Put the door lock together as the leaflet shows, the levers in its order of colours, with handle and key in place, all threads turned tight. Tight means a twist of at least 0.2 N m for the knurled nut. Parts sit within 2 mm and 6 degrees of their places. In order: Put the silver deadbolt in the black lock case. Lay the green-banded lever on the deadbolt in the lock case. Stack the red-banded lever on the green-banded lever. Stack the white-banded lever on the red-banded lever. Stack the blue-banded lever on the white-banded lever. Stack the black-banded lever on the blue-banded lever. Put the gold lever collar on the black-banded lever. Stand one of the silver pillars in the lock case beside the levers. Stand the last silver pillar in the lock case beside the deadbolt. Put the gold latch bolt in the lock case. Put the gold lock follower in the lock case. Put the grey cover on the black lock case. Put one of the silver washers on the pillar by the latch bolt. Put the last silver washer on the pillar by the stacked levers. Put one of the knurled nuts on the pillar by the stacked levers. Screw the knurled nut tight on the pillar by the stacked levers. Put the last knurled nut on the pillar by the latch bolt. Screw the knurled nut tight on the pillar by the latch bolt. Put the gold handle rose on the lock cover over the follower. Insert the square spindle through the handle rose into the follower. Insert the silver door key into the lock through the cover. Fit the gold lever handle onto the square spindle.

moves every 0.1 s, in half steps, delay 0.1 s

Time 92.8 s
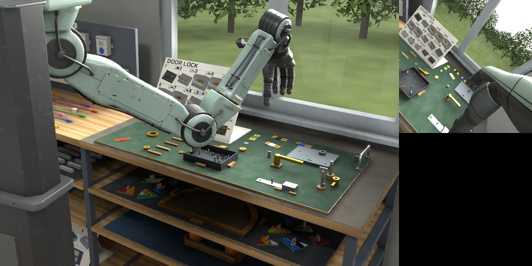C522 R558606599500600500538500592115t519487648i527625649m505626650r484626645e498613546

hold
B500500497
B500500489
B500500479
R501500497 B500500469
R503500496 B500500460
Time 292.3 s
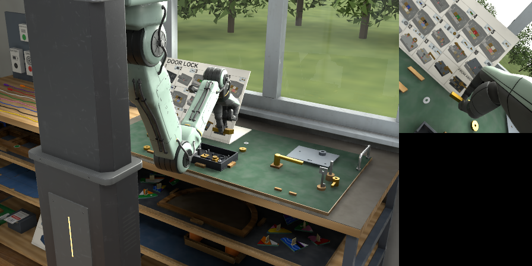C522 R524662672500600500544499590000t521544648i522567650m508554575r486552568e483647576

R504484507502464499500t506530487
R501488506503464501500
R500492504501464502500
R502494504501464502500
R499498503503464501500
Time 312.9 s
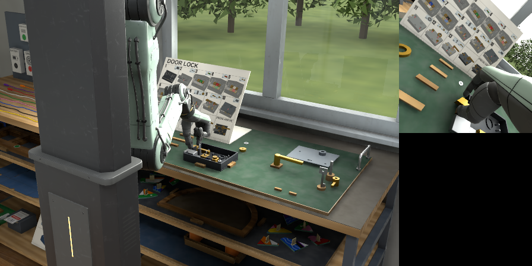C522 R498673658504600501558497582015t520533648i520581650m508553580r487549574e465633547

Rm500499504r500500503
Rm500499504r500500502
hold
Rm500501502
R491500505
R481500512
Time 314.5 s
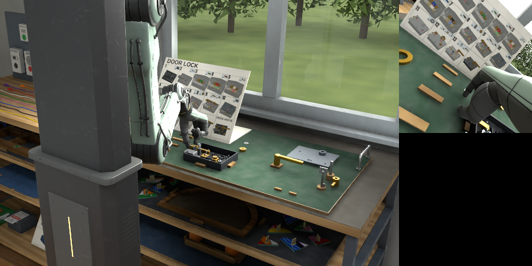C522 R495676667504600501558497582013t520533648i521579650m508552589r487548580e466632555

R519500485t499500501
R518500486
R511502492
Rt498499500
hold
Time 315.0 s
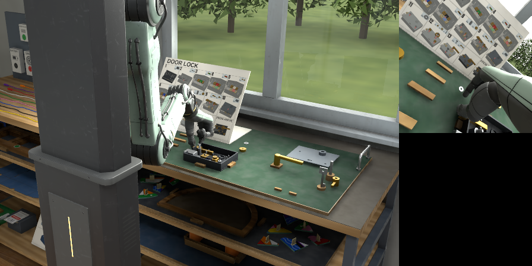C522 R500676665504600502558497581012t522535649i521579650m508552589r487548580e466632554

Rt496498500
R499498498
R496488500t495497500
R493478504t495497500
R493470504t496497500
R496466502
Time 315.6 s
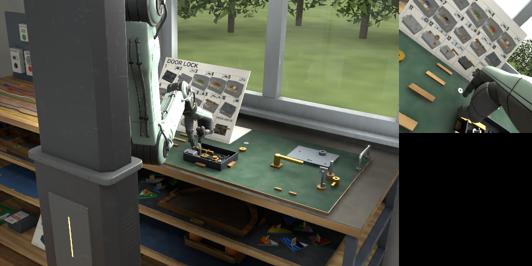C522 R500673665504600501558497581013t518533649i521579650m508552589r487548580e466632554

R500470500t502500500
R500480500t503501500
R501490502
R498496501
hold
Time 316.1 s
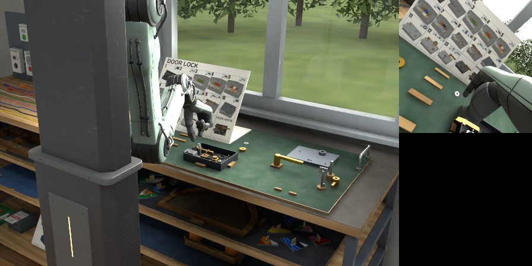C522 R499667665504600501558496581014t519533649i521579650m508552589r487548580e467632555

R500500500
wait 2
R511476503t500497500i499504500
R525450505500502500500
R545436499500506500500
R562436490497508499500
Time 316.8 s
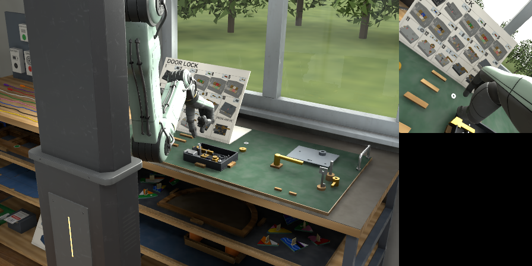C522 R502661666504600502558496581017t519531649i520581650m508552589r487548580e467631558

R577442478497510499500
R584450470499514498500
R588460461499514498500
R590468457497514499500
R591474455497516499500
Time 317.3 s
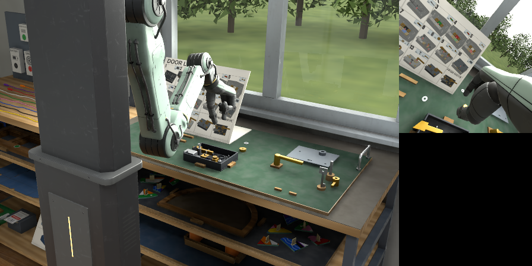C522 R520648661505600501566497575019t519530649i520583650m508552589r487548580e474629563

R592480452497516499500
R592486452496516497500
R591488450496516497500
R590492448496514497500
R589494446499514498500
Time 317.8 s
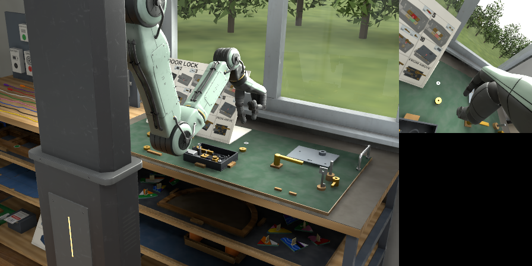C522 R546642647505600498576498565019t519530649i520583650m508552589r487548580e482628564

R591498446499516498500
R590502444496516497500
R588506443496516497500
R588508443497516499500
R587512441497516499500
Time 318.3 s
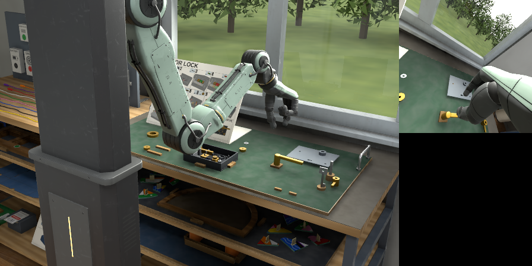C522 R573641630505600495585499552019t519530649i520583650m508552589r487548580e491626563

R585514442498516496500
R582522441498516496500
R581526439497514499500
R579532439497514499500
R574538439499514498500
